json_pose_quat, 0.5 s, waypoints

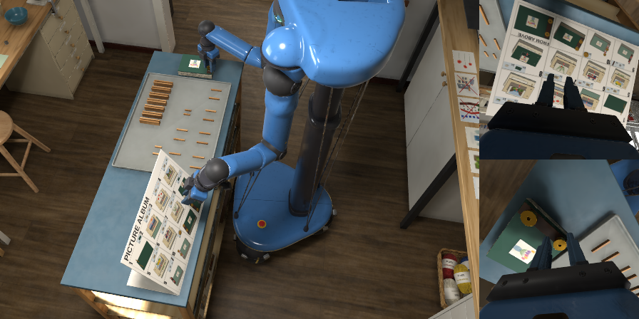R 379 -357 56, 0 0 -100, -77 64 0, 32. L 371 422 210, 50 0 -87, 0 100 0, 22. Base. Camera 155 1089 1510, 3 -54 -84, -100 -6 1
{"right": {"position": [0.379, -0.357, 0.056], "rotation": [0.002, 0.425, -0.905, -0.001], "gripper": 0.032}, "left": {"position": [0.371, 0.422, 0.210], "rotation": [0.257, 0.002, 0.966, 0.000], "gripper": 0.022}, "base": [0.000, 0.000, 0.000]}

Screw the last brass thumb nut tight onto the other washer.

{"right": {"position": [0.382, -0.356, 0.056], "rotation": [0.002, 0.854, -0.520, -0.001]}}
